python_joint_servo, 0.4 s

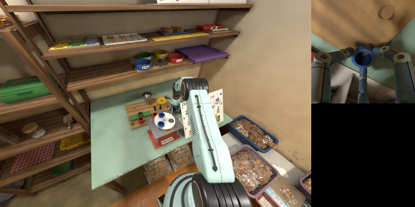R joints 23 61 66 2 50 59, 581 -257 849, 0 0 -100, 11 -99 0, 42, tips 0 -29 146, 25 15 146, -25 15 146. Torso joints 320. Base. Head -24 44. Camera 43 176 1576, 65 -30 -70, -41 -91 0
arm.servo_j([0.410, 1.062, 1.148, 0.037, 0.871, 1.033])
arm.gripper.move(0.042)
arm.move_thumb(0.000, -0.029, 0.146)
arm.move_index(0.025, 0.015, 0.146)
arm.move_middle(-0.025, 0.015, 0.146)
torso.move(0.320)
base.move(0.000, 0.000, 0.000)
head.move(-0.425, 0.769)

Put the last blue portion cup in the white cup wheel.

arm.servo_j([0.410, 1.056, 1.151, 0.037, 0.874, 1.033])
arm.gripper.move(0.026)
arm.move_thumb(0.000, -0.016, 0.142)
arm.move_index(0.010, 0.006, 0.140)
arm.move_middle(-0.009, 0.005, 0.139)
head.move(-0.423, 0.769)
